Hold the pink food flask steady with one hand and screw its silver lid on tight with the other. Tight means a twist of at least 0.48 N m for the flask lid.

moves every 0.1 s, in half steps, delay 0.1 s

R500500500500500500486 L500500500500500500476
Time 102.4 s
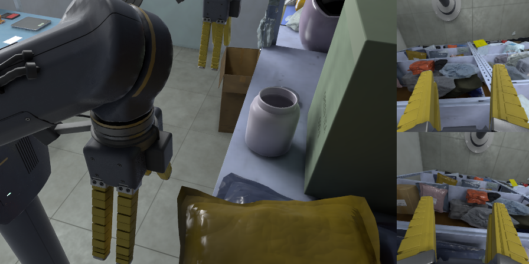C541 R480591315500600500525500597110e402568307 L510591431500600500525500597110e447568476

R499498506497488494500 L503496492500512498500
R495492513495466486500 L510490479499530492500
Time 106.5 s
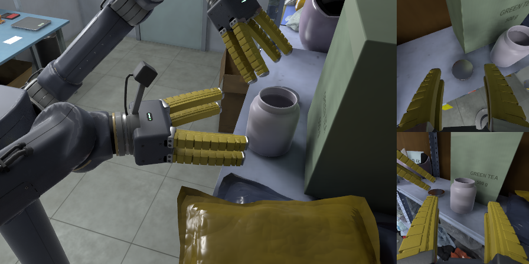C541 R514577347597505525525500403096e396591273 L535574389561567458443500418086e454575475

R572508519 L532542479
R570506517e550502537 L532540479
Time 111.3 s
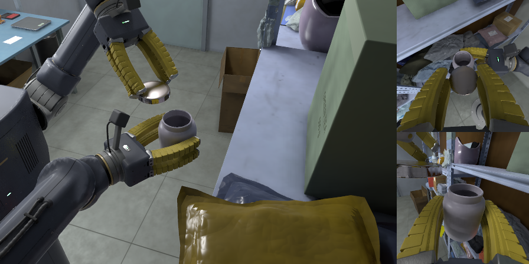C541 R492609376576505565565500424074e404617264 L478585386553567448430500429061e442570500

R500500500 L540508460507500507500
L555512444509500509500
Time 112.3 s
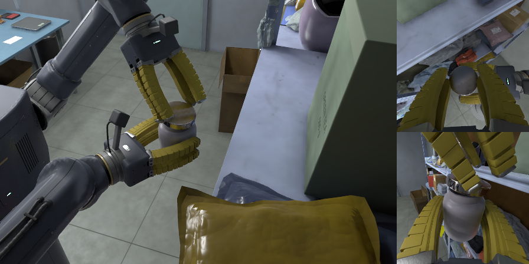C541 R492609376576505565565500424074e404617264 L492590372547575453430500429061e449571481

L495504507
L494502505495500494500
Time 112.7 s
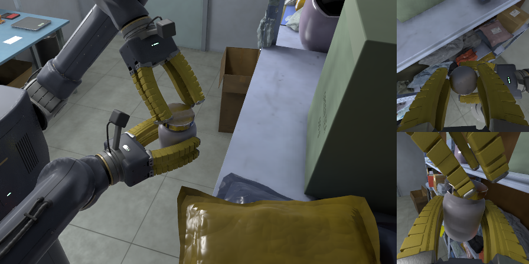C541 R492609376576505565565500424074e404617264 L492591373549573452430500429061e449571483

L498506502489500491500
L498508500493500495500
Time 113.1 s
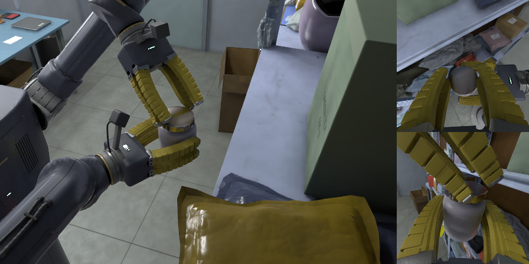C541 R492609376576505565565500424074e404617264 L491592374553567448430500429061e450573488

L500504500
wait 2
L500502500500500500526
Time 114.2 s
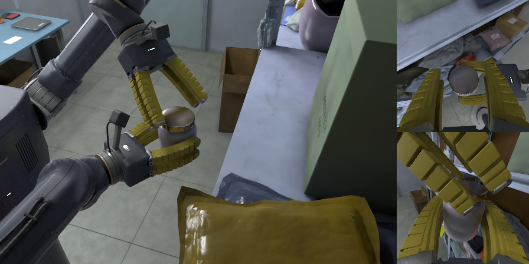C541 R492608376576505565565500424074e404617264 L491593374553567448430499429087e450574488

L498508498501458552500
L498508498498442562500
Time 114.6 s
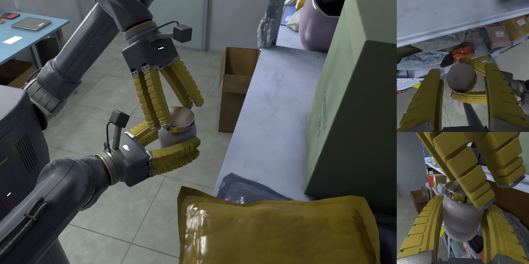C541 R492609376576505565565500424074e404617264 L491594374541582460454480413087e449571478

L498506500497422549500
L498506500496420545500e482484439
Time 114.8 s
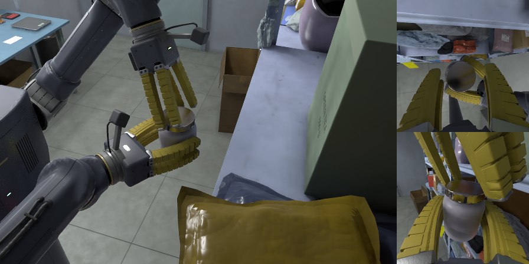C541 R492609376576505565565500424074e404617264 L491595374532589468483472405087e448569471

L498504500496418539500
L498504502497414534500
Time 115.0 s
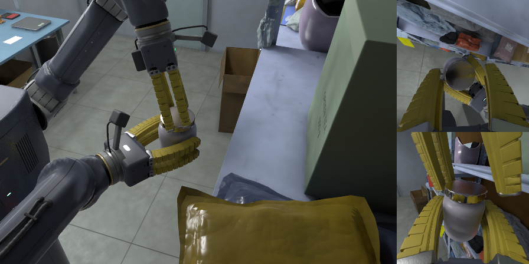C541 R492609376576505565565500424074e404617264 L491595374525593475515471406087e447568465

L500504502499412532500
L500504500499412528500
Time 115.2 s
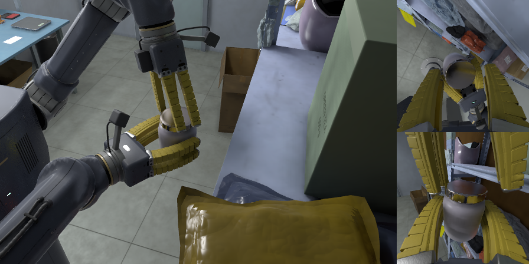C541 R492609376576505565565500424074e404617264 L491596374520596481547473416087e445567460

L500504500500412524500
L498504502500410522500
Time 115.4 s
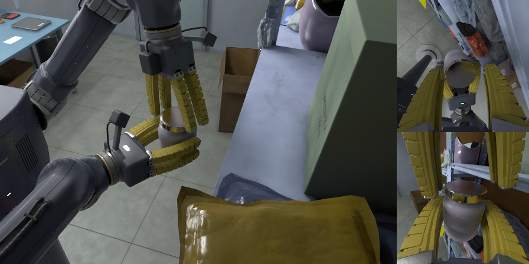C541 R492609376576505565565500424074e404617264 L491596374515598486573480435087e444566455

L498504500502410520500
L500504502504410518500
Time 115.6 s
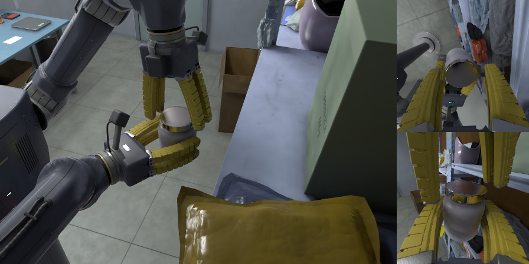C541 R492609376576505565565500424074e404617264 L491596374511599490591486461087e444566451

L500504500504410516500
L500504500505408512500
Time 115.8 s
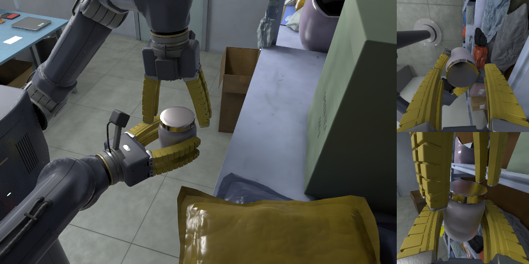C541 R492609376576505565565500424074e404617264 L490597374507600493599493492087e443567447

L500504502505414510500
L498502500505424508500
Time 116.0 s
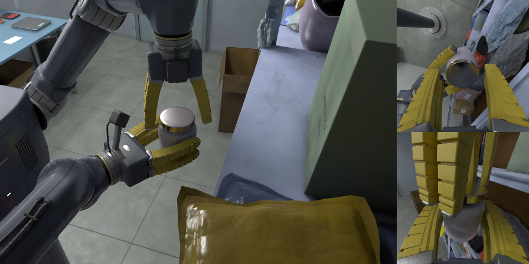C541 R492609376576505565565500424074e404617264 L491597374503600496597498525087e442567443

L498502500505446506461
L500502500502474502500
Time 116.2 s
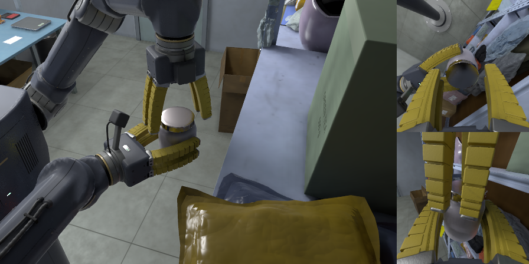C541 R492609376576505565565500424074e404617264 L490597374501600499586500551087e442567441

L500500500
L500500502500500500500
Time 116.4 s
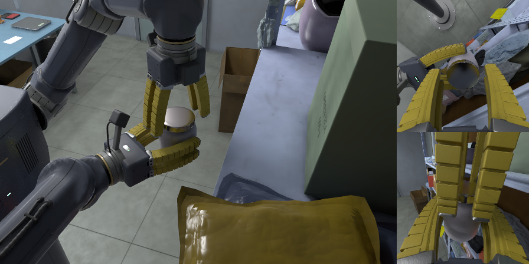C541 R492609376576505565565500424074e404617264 L490598374500600500580500560087e441567439

hold
hold
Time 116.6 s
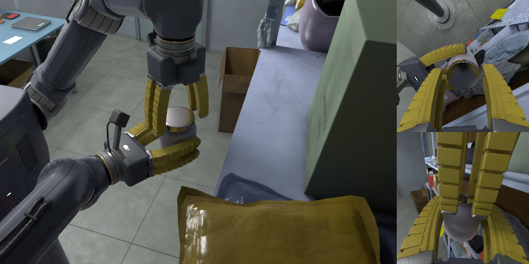C541 R492609376576505565565500424074e404617264 L490597375500600500580500561074e441567439

hold
L500500500
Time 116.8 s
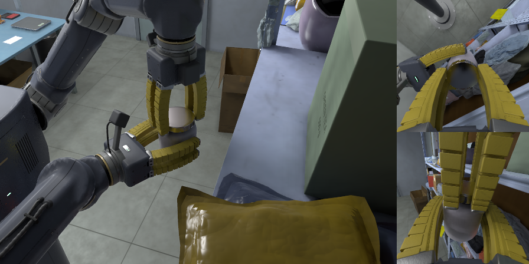C541 R492609376576505565565500424074e404617264 L490598374500600500580500561062e441567439

hold
hold
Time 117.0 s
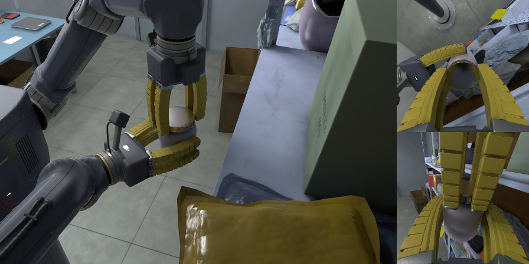C541 R492609376576505565565500424074e404617264 L490598374500600500580500560061e441567439

L500500500500524500500
L500500500500550500500
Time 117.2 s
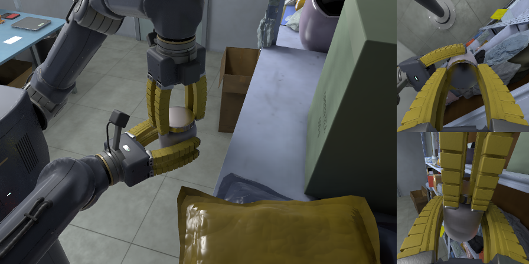C541 R492609376576505565565500424074e404617264 L490597374500600500580500560061e441567439

L500500500500578500500
L500500500500596500500
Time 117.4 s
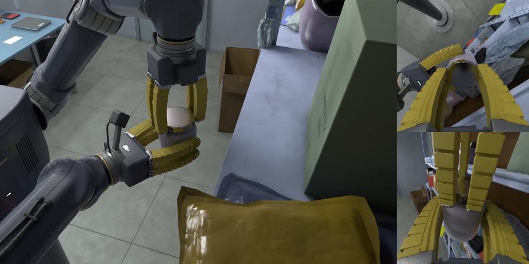C541 R492609376576505565565500424074e404617264 L490598374500600500589500546061e442568439

L500500500500606500500
L500502500500610500500
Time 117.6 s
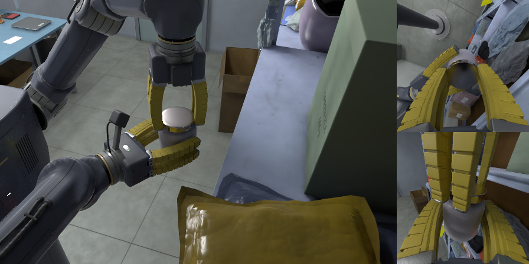C541 R492609376576505565565500424074e404617264 L490598374500600500599500515061e442568440

L500500500500610500500
L500500500500610500500
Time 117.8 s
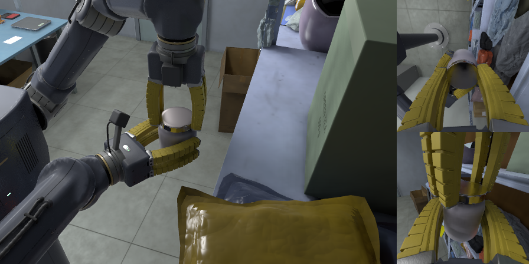C541 R492609376576505565565500424074e404617264 L490598374500600500597500477061e443568440

L500500500500608500500
L500502500500608500500
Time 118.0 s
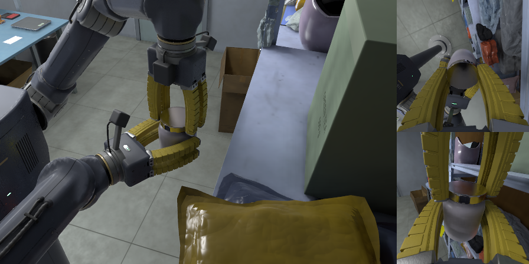C541 R492609376576505565565500424074e404617264 L490598374500600500581500441061e443569440

L502502500500610500500
L500500500500610500500
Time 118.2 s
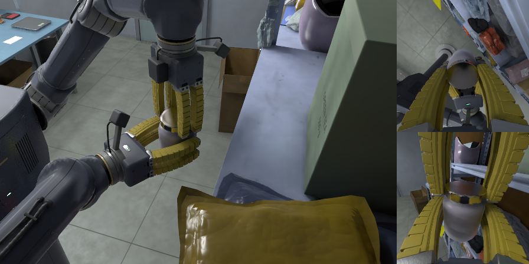C541 R492609376576505565565500424074e404617264 L490598374500600500553500415061e443569440

L500500500500610500500
L500500500500610500500
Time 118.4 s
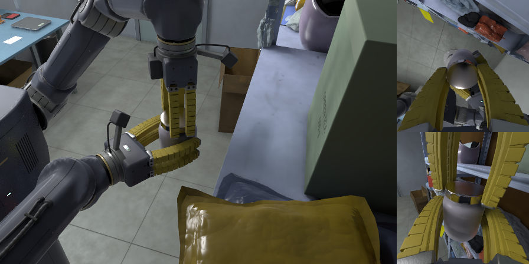C541 R493609376576505565565500424074e404617264 L490598374500600500517500401061e444569440

L502502500500608500500
L500502498500608500500
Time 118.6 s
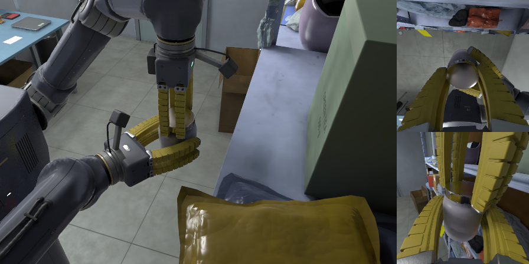C541 R492609376576505565565500424074e404617264 L490598375500600500478500402061e444569441

L500502500500610500500
L500500500500610502500
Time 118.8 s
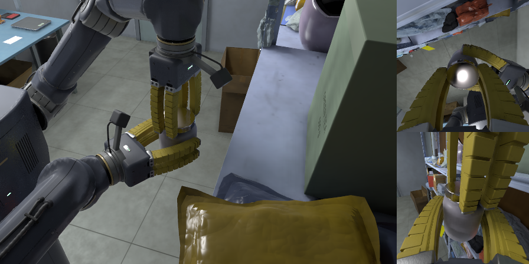C541 R493609376576505565565500424074e404617264 L490598375501600500443500418061e444569441

L500500500500608502500
L500502498500608500500
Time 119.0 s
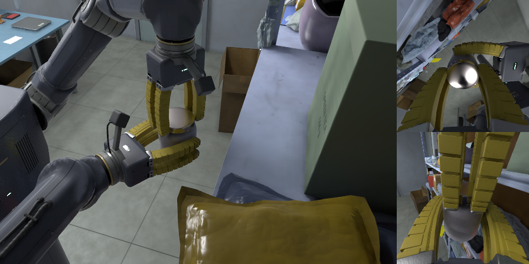C541 R492609376576505565565500424074e404617264 L490598375500600500416500446061e445570441

L500502498500610500500
L500500498500610500500
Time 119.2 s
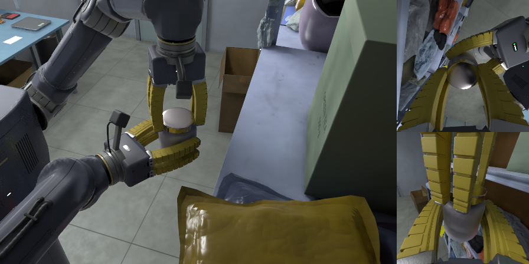C541 R492609376576505565565500424074e404617264 L490598375500600500402500481061e445570441

L500500500500610502500
L500500500500606500500
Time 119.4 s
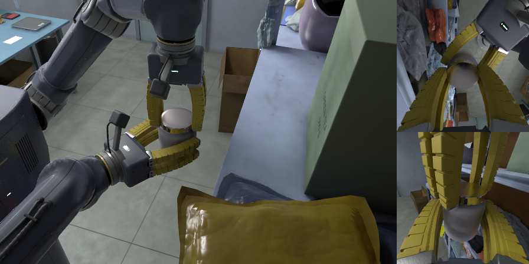C541 R492609376576505565565500424074e404617264 L490598374500600500402500520061e445570441

L500500500500590500500
L500502498500570500500
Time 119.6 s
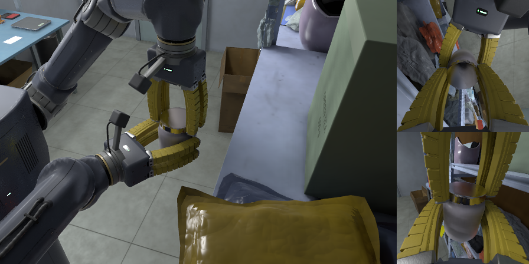C541 R492609376576505565565500424074e404617264 L490598375500600500417500555061e445570441

L500502500500548502500
L500500500500534500500
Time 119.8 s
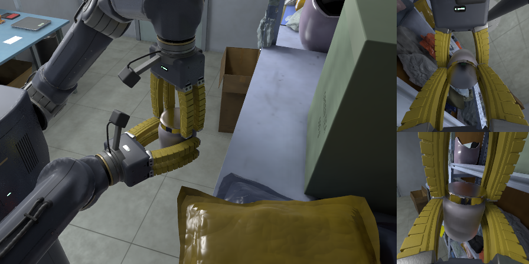C541 R492609376576505565565500424074e404617264 L490598374500600500434501575061e445570442

L500500500500522500500
R498500502500496500490 L498500500500518500500
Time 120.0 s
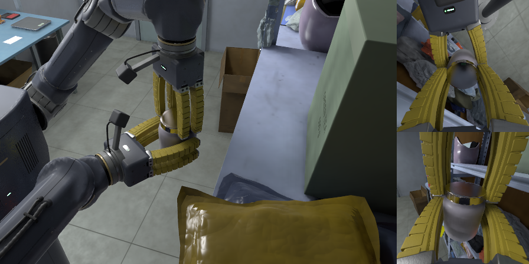C541 R492609376577505564564500423075e404617264 L491598374500600500443501582061e445570442

R500500500500496500490
R500500502500496500490
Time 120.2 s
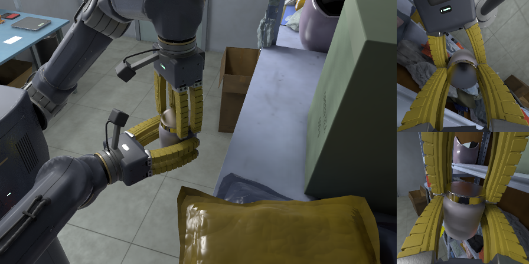C541 R492609376577505563563500423074e404617264 L491598375500600500447500585061e445570441

hold
hold
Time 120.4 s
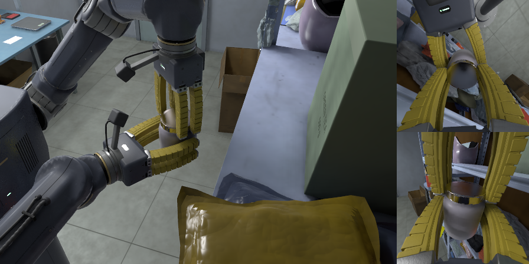C541 R492609376578505563563500422074e404617264 L491598375501600500448500585061e445570441

R502500502
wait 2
L498502498500514502500
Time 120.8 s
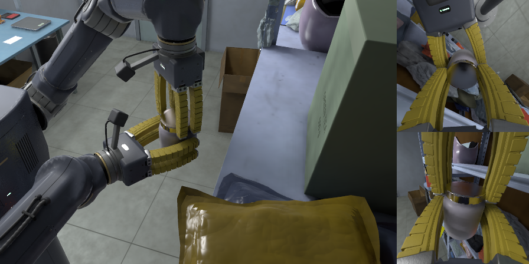C541 R492609376578505563563500422074e404617264 L491598375501600500448500585061e445570441

L498502498500520502500
L498502498500518500500
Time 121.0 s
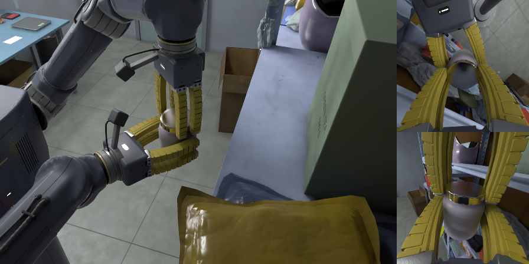C541 R492609376578505563563500422074e405617264 L490598375500600500451500587061e445570441

hold
hold
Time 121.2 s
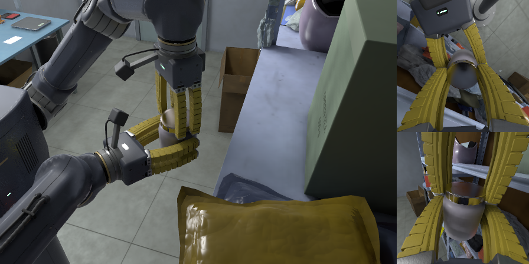C541 R492608376579505562562500421074e405617264 L490598374500600500453500588061e445570441

hold
L500502500500508500528
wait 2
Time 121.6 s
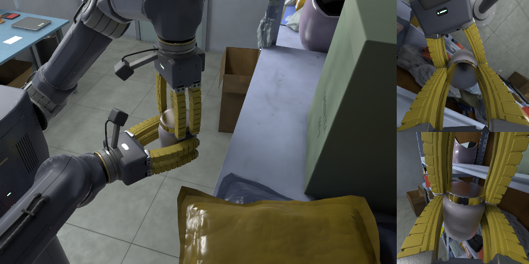C541 R492608376578505562562500422074e405617264 L491598374501600500452500588061e445570441

hold
L498502500
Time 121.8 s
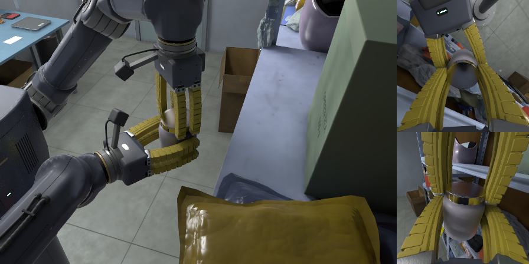C541 R492608376578505562562500422074e405617264 L491598374501600500453500588063e445570441

hold
hold
